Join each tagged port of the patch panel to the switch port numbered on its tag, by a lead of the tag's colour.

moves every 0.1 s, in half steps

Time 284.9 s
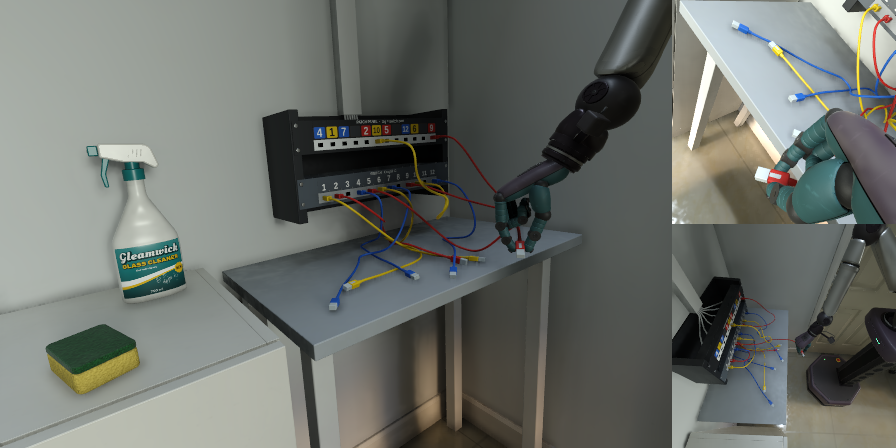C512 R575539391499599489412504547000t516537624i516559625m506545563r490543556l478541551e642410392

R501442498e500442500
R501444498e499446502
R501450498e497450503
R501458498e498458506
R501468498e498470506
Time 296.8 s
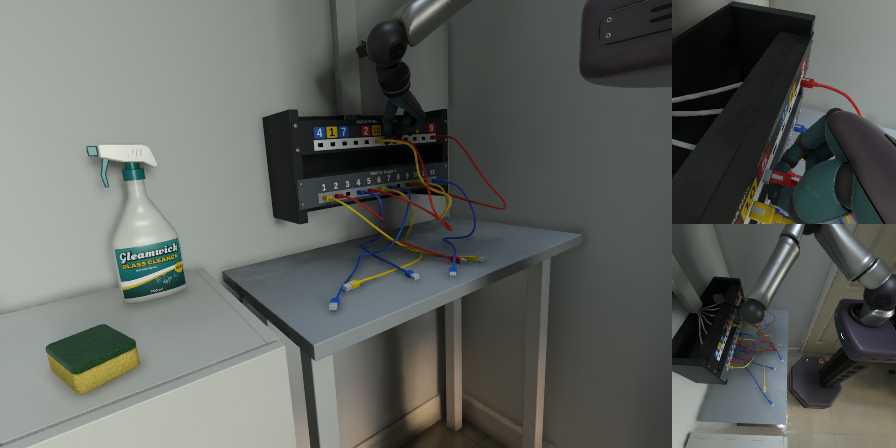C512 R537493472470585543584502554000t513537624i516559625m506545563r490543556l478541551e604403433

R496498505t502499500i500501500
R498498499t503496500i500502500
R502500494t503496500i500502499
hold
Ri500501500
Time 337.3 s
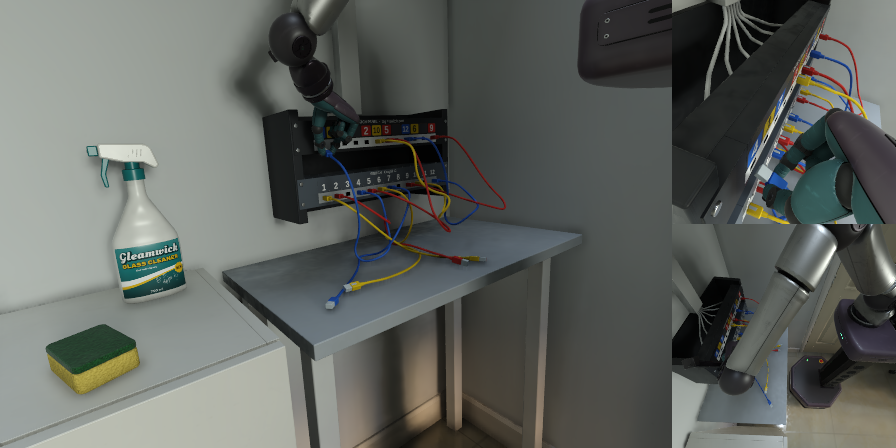C512 R499497443479590538581494559002t518534624i516557625m507545562r490543556l478542550e550391395

R495514512485482487500
R493508517489486491500
R494502516
hold
R500496503505498504500
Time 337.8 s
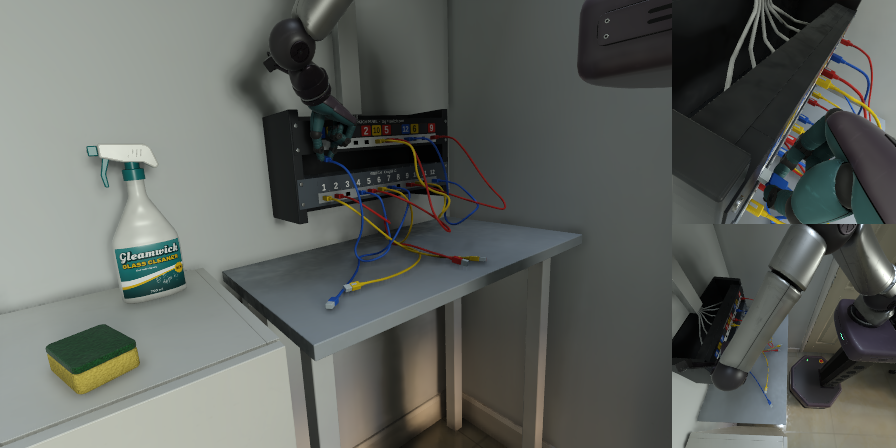C512 R498499445482594529575493566002t517534624i516557625m507545562r490543556l478542550e551393398

R504496498511498512500e496490483
R505494497517498517500
R507492495518498522500
R507492498520498523500
R507492498519496524500
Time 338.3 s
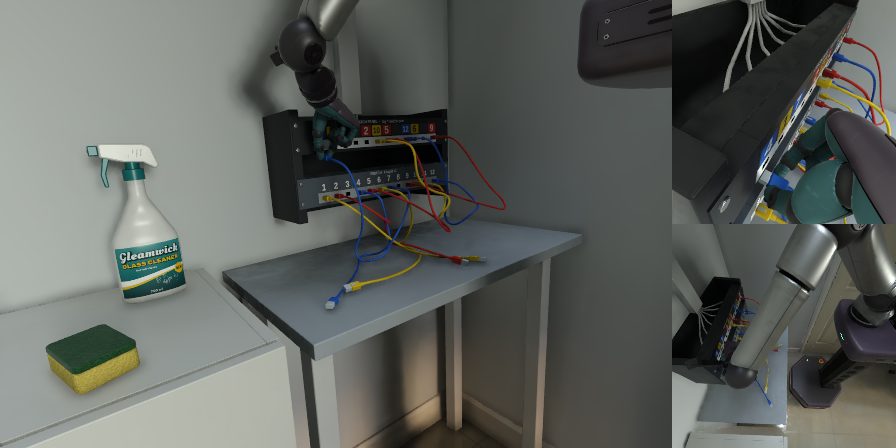C512 R498499445472588538574495567002t517534624i516557625m507545562r490543556l478542550e551390394

R505492497517496523500
R505492497515498519500t501516494i503483493
R504494498511498512500t502519493i504480491
R504494495t502522492i504478490
R509494489t503525490i505475488
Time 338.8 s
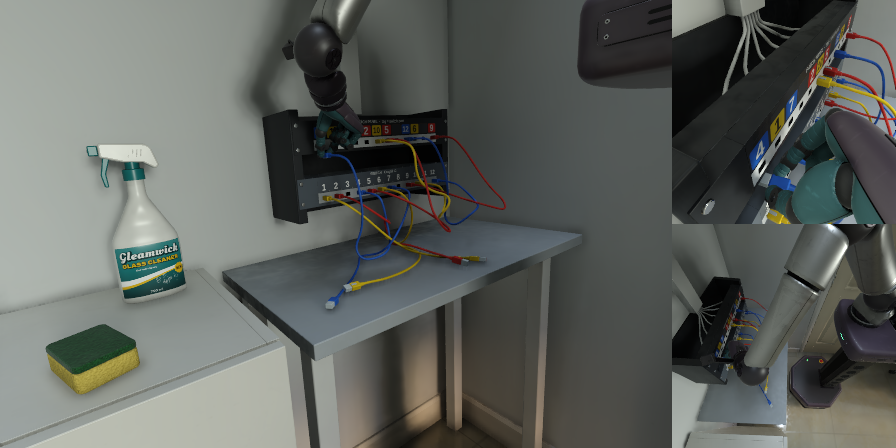C512 R498498445462581545574497568002t516534624i516557625m507545562r490543556l478542550e550388391

R516492479t503528488i505472486
R516484479500500503500t503529487i505471484
R515476483
R509472492497498503500t503525490i504474487
R506472500t502517494i502482492
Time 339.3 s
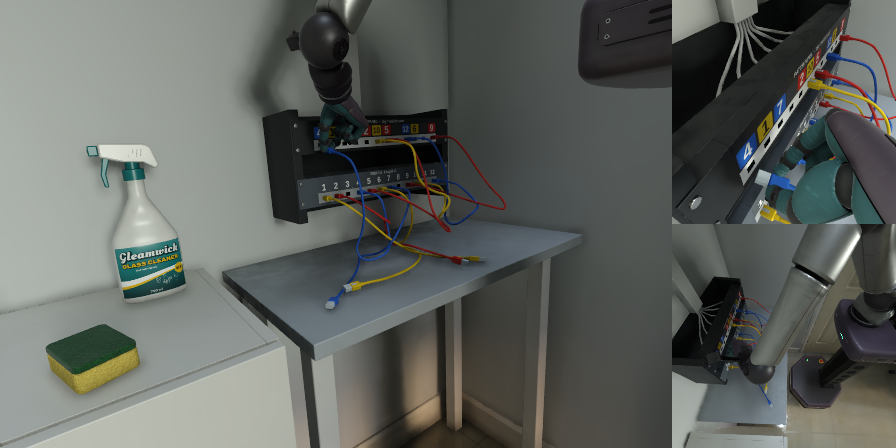C512 R500495442461580545573498568001t516534624i517556625m507545562r490543556l478542550e552385390

R504478501t502512496i502487495
hold
Rt502513496
hold
hold
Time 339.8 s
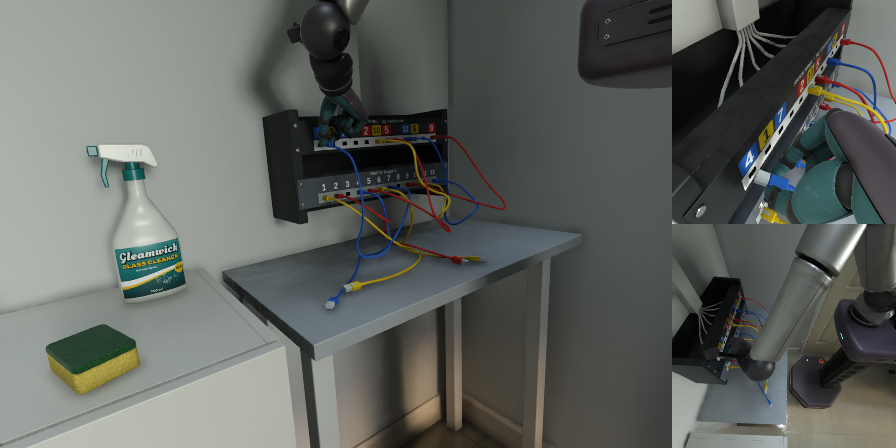C512 R500492442460580544573499569002t516533624i517557625m507545562r490543556l478542550e554383390

R503500500498504499500
R503500500497508497500
R503500500495512496500
R503502497493514496500
R503500497493514496500
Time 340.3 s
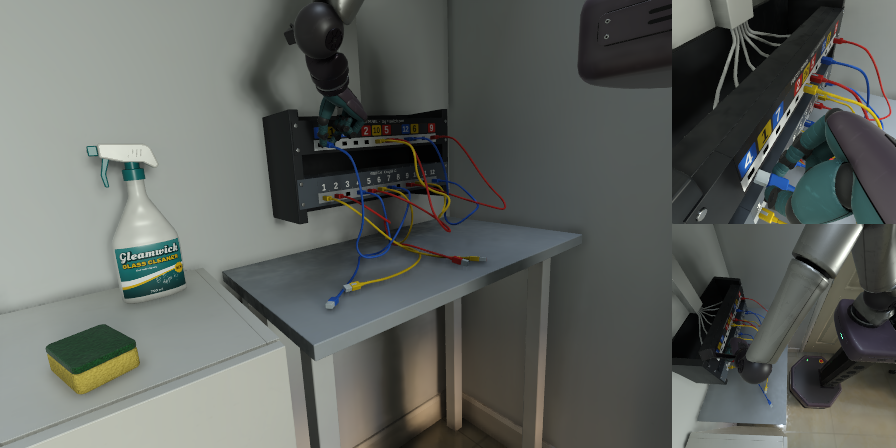C512 R500492442464582544576499564002t516533624i517557625m507545562r490543556l478542550e554384390

R503502497493514496500
R503502497494514495500
R504502498495512496500
R500500503497508497500
R498498509t503514496i501487495
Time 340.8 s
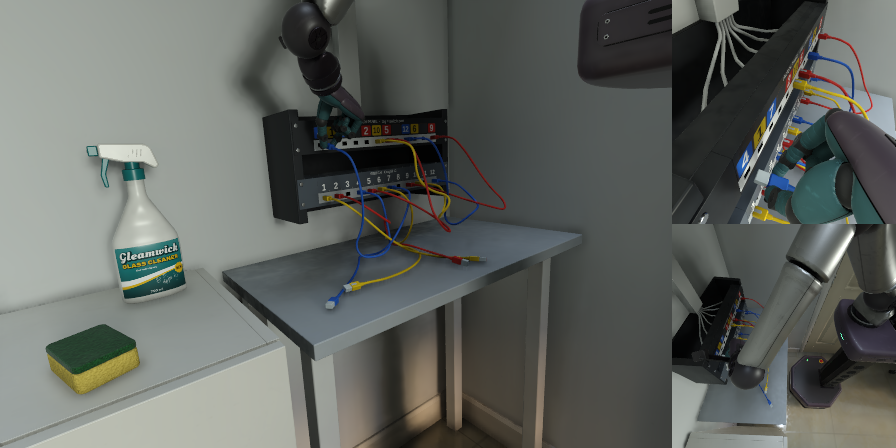C512 R500493442470585544582499558002t516533624i517557625m507545562r490543556l478542550e552386392

hold
hold
hold
hold
R503498497
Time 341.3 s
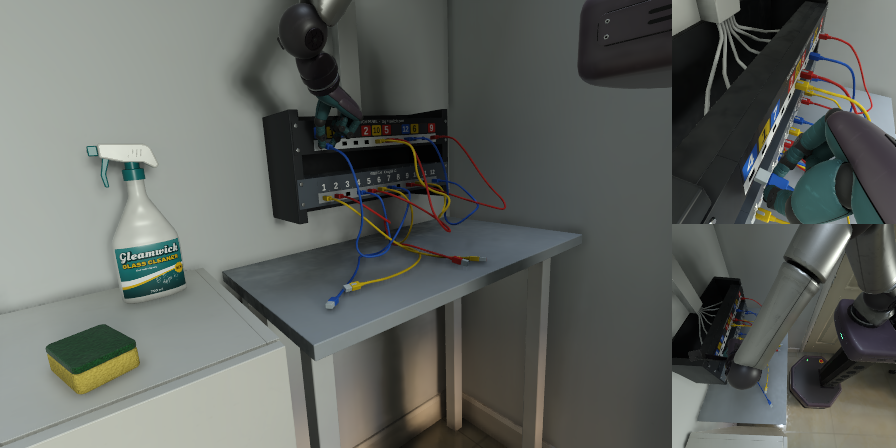C512 R500493443470585544582499557002t517533624i517557625m507545562r490543556l478542550e552386392

R502498494
hold
R501498498
hold
hold
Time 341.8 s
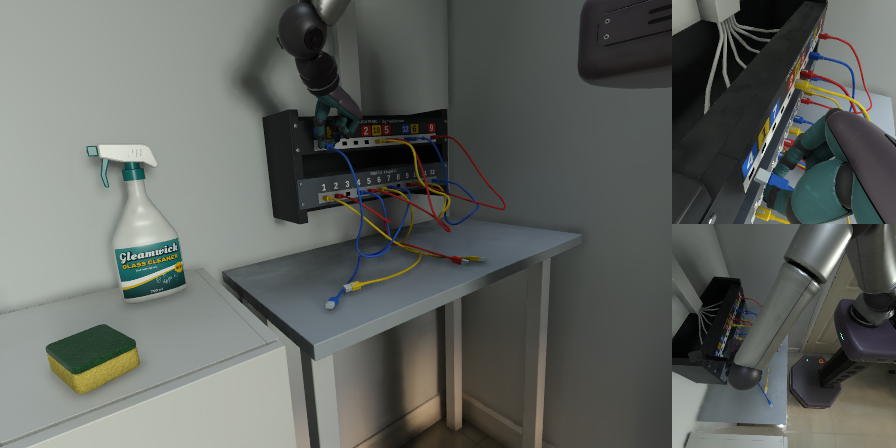C512 R500493443470585544582499557002t517533624i517557625m507545562r490543556l478542550e552386392

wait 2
R500500503
R499500504
R498500506
R498498506
R499498504
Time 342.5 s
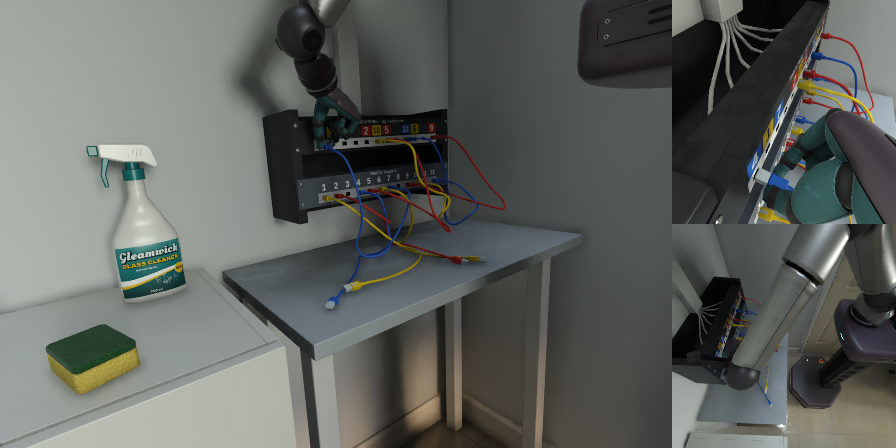C512 R499493443470585544582499557002t517533624i517557625m507545562r490543556l478542550e552387392

R499498504
hold
hold
hold
R500496503
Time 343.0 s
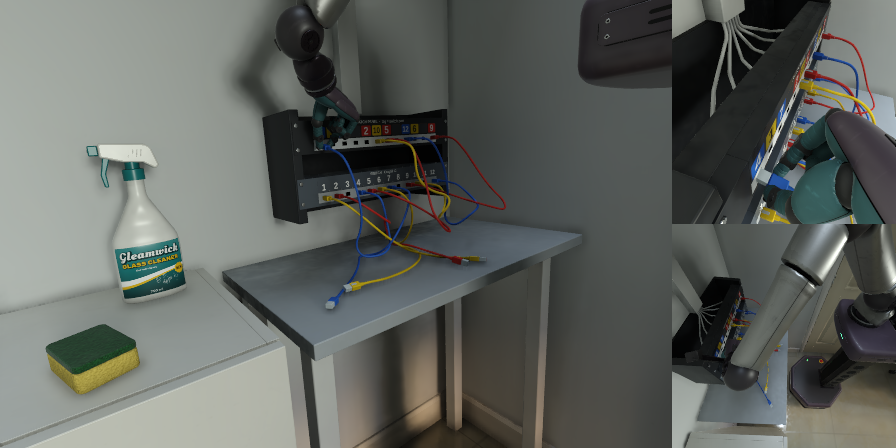C512 R498493444470585544582499557002t517533624i517557625m507545562r490543556l478542550e552387393

R500494506i502486494
R498494509t502517494i503483493
R496494510t502520493i503481492
R494494513t503523491i503479490
R491496513i503478490
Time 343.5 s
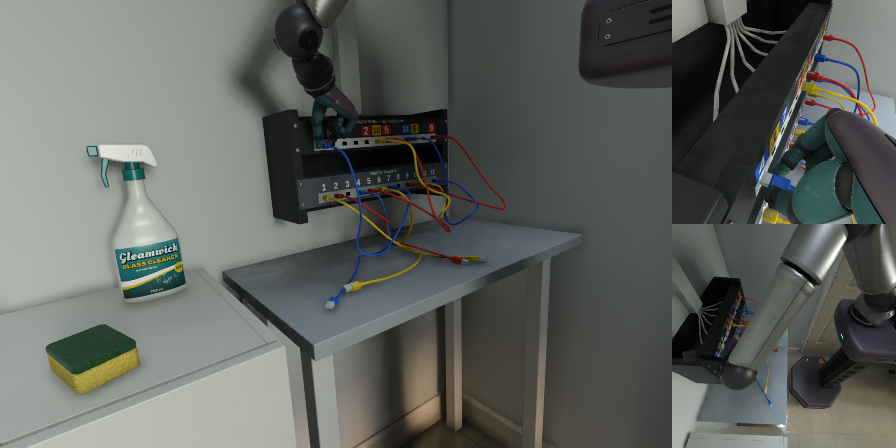C512 R498493445470585544582499557002t516534624i516557625m507545562r490543556l478542550e552388393

Rt504520493i503480492
R496498505t504513496i501486494
R500498500t502504499i499494498
R499496502t499498500i497500499
Rt500496500i499502499
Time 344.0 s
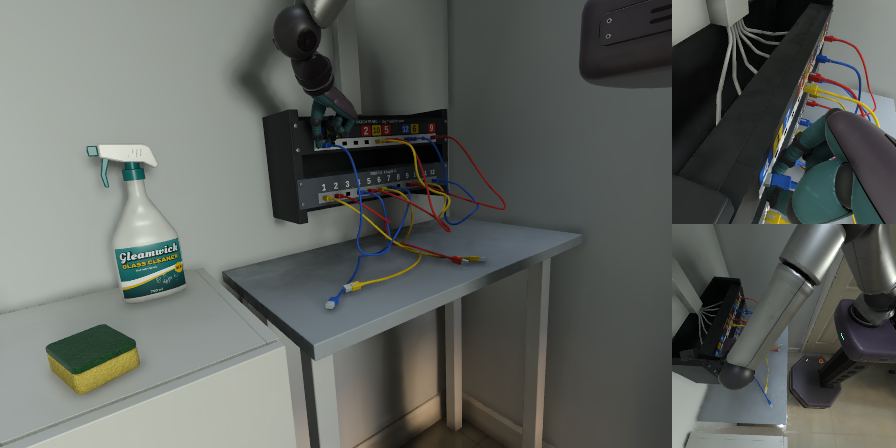C512 R498493446471585544582499557002t515535624i518558626m507545562r490543556l478542550e552388393

R504498495502500501500i499502499
R505498491505504504500i499501500
R509500487509508508500
R512502481515510510500
R513504479516512512500
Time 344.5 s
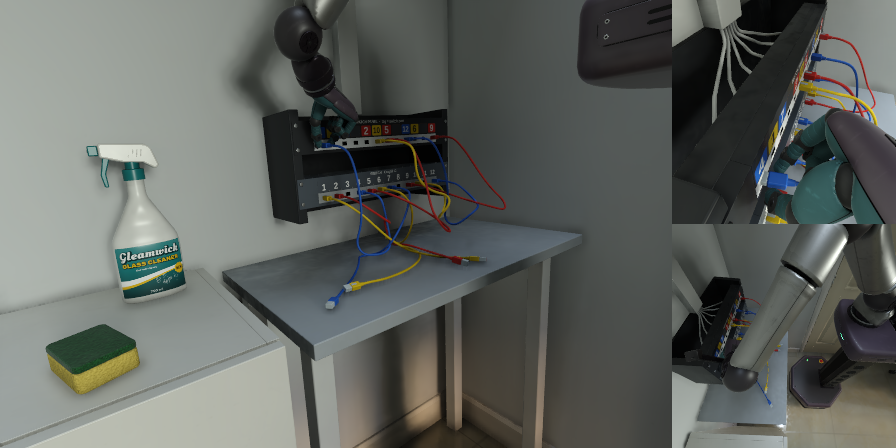C512 R498493445469582548584500554007t515531624i518561626m507545562r490543556l478542550e551388392

R511504478518514513500
R511504478519514512500i500498499
R510504480519512512500
R510502482516510509500i500498499
R508502488510508506500i500498500
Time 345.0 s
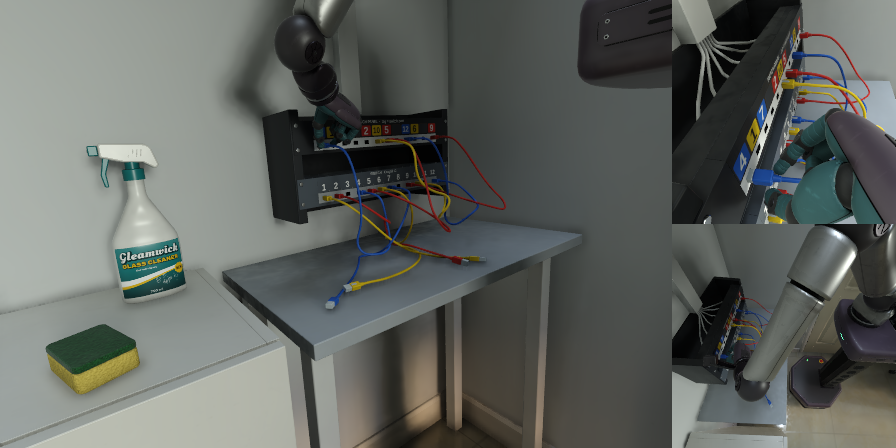C512 R500493441468573561588500547006t515531624i518560625m507545562r490543556l478542550e547389387

Ri500499500
Ri500500501
Ri500501500
hold
Rt500503500i499496500m500499512r500497511l501497509
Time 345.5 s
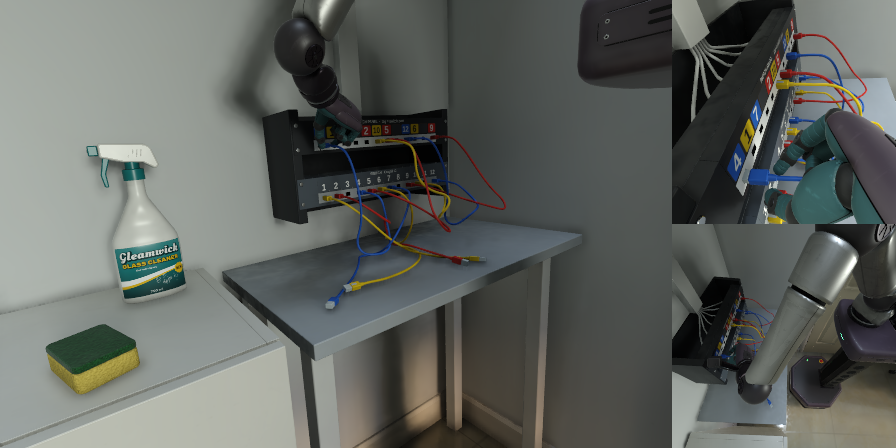C512 R500494440468571563589501545006t515531624i518560625m507545563r490543556l478542551e546390387

Ri498497500
Rt500503500i499496500
Rt500503501i499500500
Rt500503501
Rt500504500
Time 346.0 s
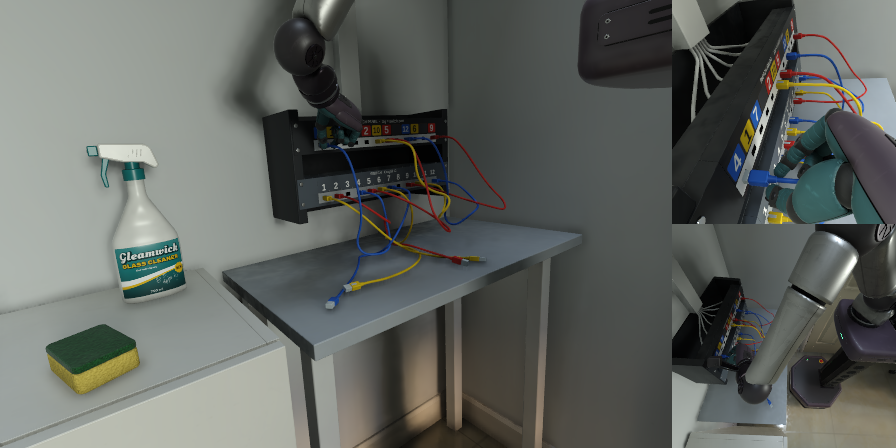C512 R500494440468571563589500545000t515536625i516558626m507544574r490540566l479539559e546390387

Rt500506500
Rt500506500
hold
Rt500505498i501494498
Rt501513495i503485495m500500497r500500497l500500498
Rt501513495
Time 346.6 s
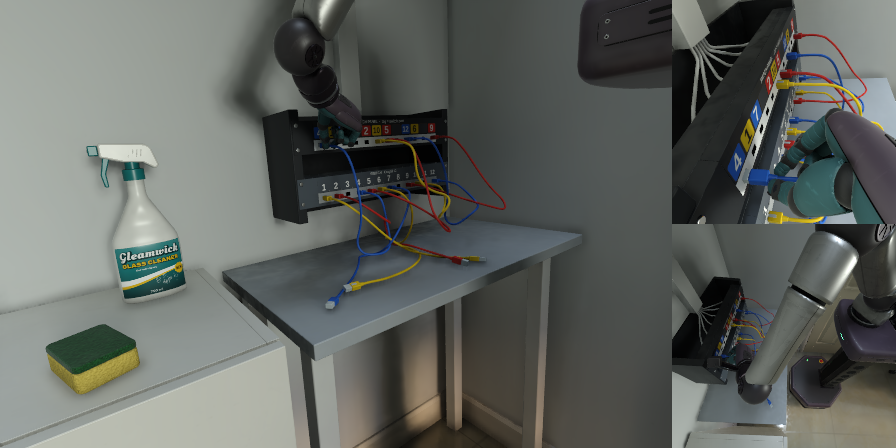C512 R500494440468571563589500545000t516541624i516558625m507544574r490540566l479539559e546390387

R502496501i502486495m500500497r500500497l501500497
R496496507t501514495i502485495m500500497r500500497
R491496513m500500497r500500497l501501498
R486494519t501516494i503483494m500500497r500500497l500500498
R482494524t502519492i503480492m500500497r500500497l500500498
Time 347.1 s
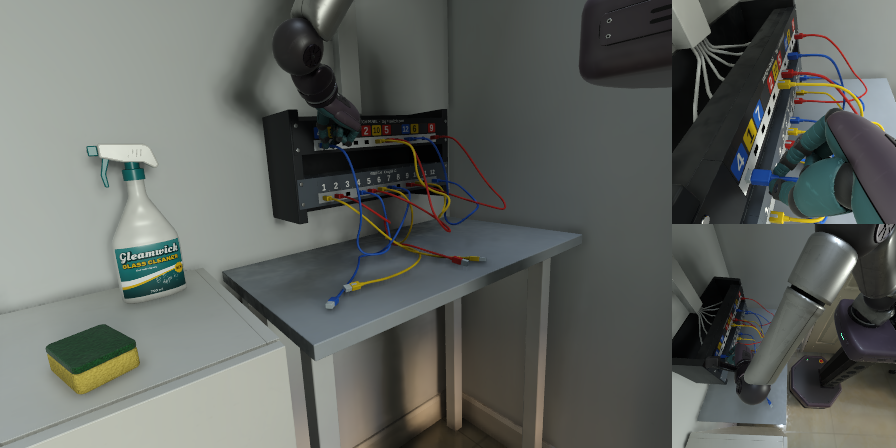C512 R499493441468571563589500545000t514542624i516558626m507544569r490540561l479540555e546391387

R480494525t504521491i504477490m500500497l500500498
R479496524t506523490i505474488m500500497r500501497l500501498
R479496524t507525488i506471486m500500497l500501498
R479496527t507525488i506470486m500500497l500501498
Rm500501498r500501498
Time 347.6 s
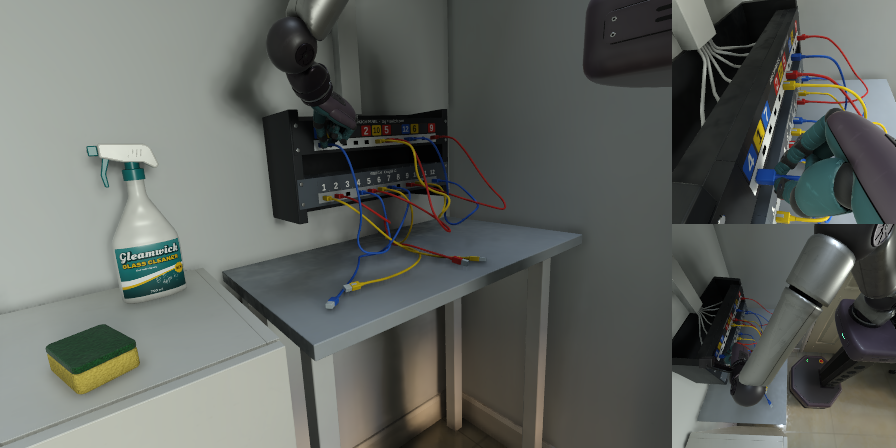C512 R498492442469572563590500544000t510545623i515559626m507544564r490541558l479541552e545392388

R486500522t507521490i505472487r500501500
R495502512t506507496i503484493m500500503r500500503l501499503
R505504504t505491501i500498498m499499508r499501505l500499504
R512504495t505486502i500504500m499499509r500499507l500499507
R514504491t505485502r500500504l500499505
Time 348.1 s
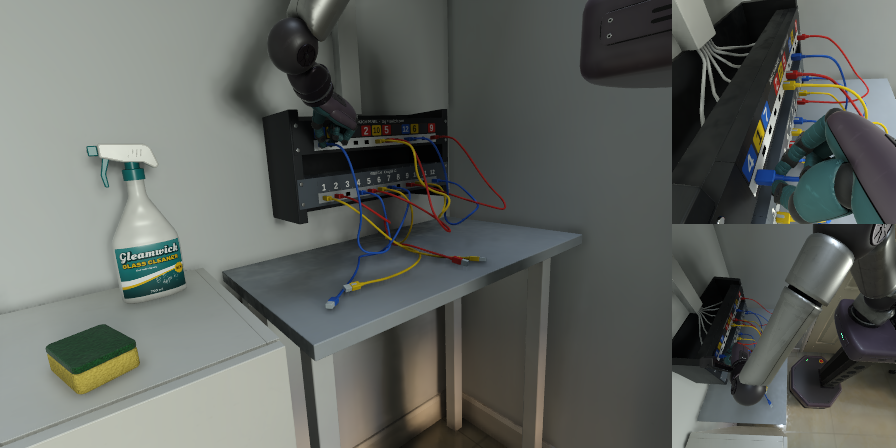C512 R498493442469571563590500544000t513538623i516560625m506544570r490541562l478540556e546391388

R514502491t503488501i499505500m500499504r500500502l501499504
Rt500496501i499502500m500500502r500500502
Rt499501500i499500500l500500501
hold
Ri500499500r500499501
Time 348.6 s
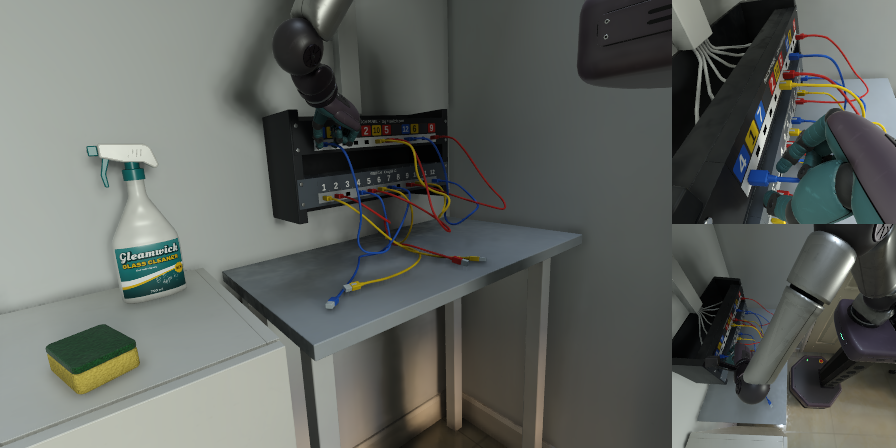C512 R499493441468571563589500545009t515529625i515564626m506544574r490541565l479539560e546390387

R503494497
R511478488
R520460475500496500500e520460480
R539454465494480498500e542436476
R553462461490462494500
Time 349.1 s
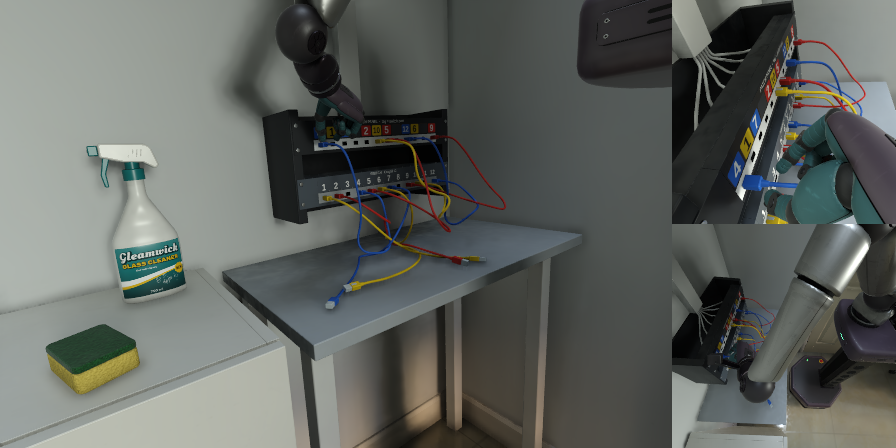C512 R501489438466571562588501547008t515530624i515563626m506544574r490540566l478539560e549385385

R560482468484446488500
R561500473482436484500t500498500i500502500
R558514479482430481500
R556522482483424480500
R557528484483422477500
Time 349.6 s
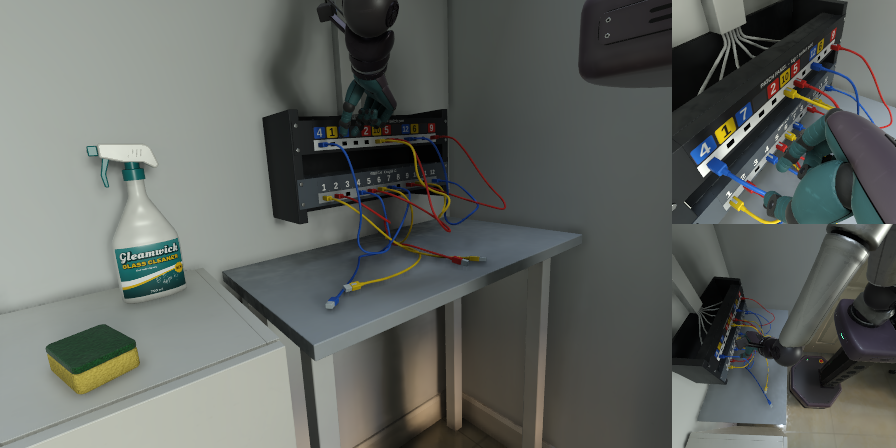C512 R512489432453581535560500580011t515528624i515565626m506544574r490540566l478539560e563372384

R559532485484420475500
R559534485487418472500
R559536485491416471500
R557540486495414469500
R556542485500412470500
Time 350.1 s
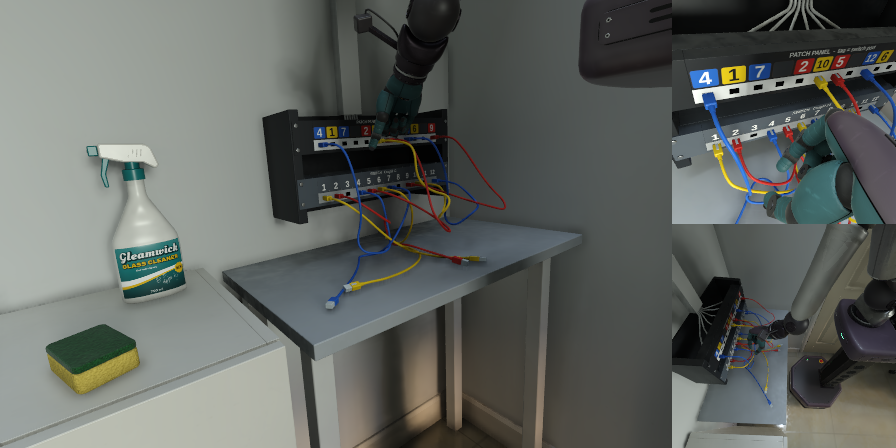C512 R523496429460591502507501600011t515528624i515565626m506544574r490540566l478539560e573368389

R553542485502412470500
R553544485507412471500
R552544487511412472500
R552546487514412472500
R550546488517412475500
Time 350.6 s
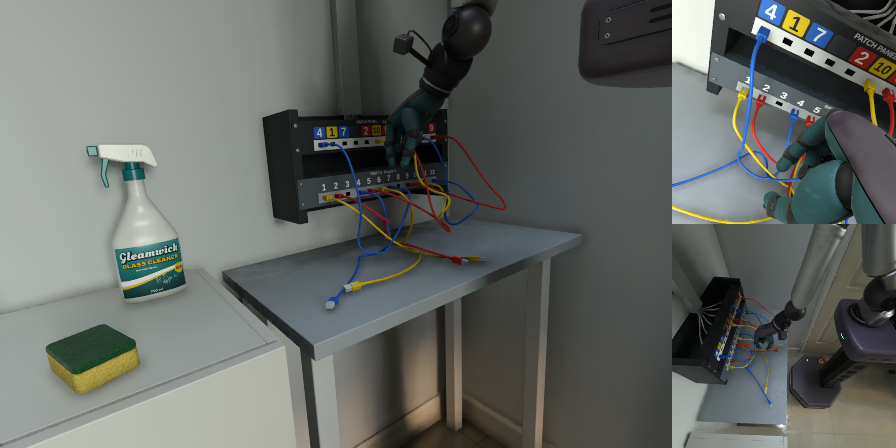C512 R534506426483598489449501586011t515528624i515565626m506544574r490540566l478539560e583371401

R550546488520412477500
R550548488523412480500
R552548490525412484500
R552550490526412486500
R552552490528412490500
